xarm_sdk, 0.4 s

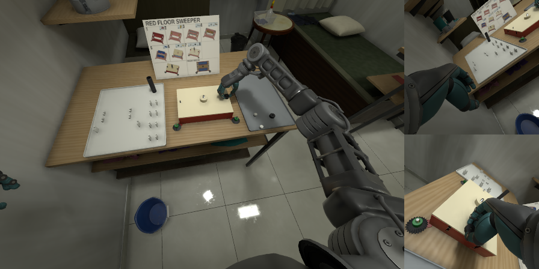R 640 -369 916, -1 1 -100, 26 96 0, 19, tips 16 30 124, 23 65 124, 5 65 124, -10 41 62. L 449 407 1080, 1 1 -100, -95 30 -1, 28, tips 15 -25 125, 24 -69 126, 7 -69 126, -10 -40 66. Base. Head -25 61. Camera 219 -28 1445, 43 -20 -88, -42 -91 0
right.set_servo_cartesian([639.7, -368.7, 915.7, 179.8, -0.4, 164.7])
right.set_gripper_position(172)
right.move_thumb(16.0, 30.3, 123.5)
right.move_index(23.1, 64.6, 124.1)
right.move_middle(5.3, 64.9, 123.9)
right.move_ring(-10.4, 40.8, 61.6)
left.set_servo_cartesian([449.3, 406.8, 1079.9, -179.6, 0.5, -107.4])
left.set_gripper_position(252)
left.move_thumb(14.9, -25.1, 124.7)
left.move_index(23.6, -68.6, 125.5)
left.move_middle(6.5, -68.6, 125.6)
left.move_ring(-9.8, -40.0, 65.7)
base.move(0.0, 0.0, 0.0)
head.move(-24.9, 61.4)

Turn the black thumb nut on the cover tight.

right.set_servo_cartesian([640.7, -368.9, 915.8, 179.8, -0.4, 146.4])
right.set_gripper_position(44)
right.move_thumb(17.0, 51.0, 116.6)
right.move_index(22.6, 55.2, 122.2)
right.move_middle(5.3, 54.7, 120.9)
right.move_ring(-10.4, 42.0, 57.0)
left.set_servo_cartesian([449.5, 407.0, 1080.0, -179.6, 0.5, -107.4])
left.set_gripper_position(254)
left.move_thumb(15.0, -24.5, 124.9)
left.move_middle(6.5, -68.8, 125.9)
left.move_ring(-9.8, -39.9, 65.8)
base.move(0.0, 0.1, 0.0)
head.move(-24.7, 61.4)
